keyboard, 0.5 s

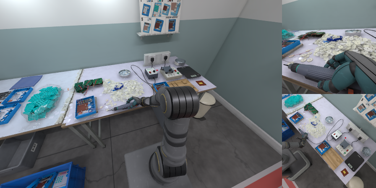R -92 554 434, -73 64 -23, -30 0 95, 30, tips 12 16 104, 21 59 105, 5 59 105. Base. Head -17 45. Camera 574, 0 71 71, 100 0 0

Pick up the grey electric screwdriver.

> r32 x15
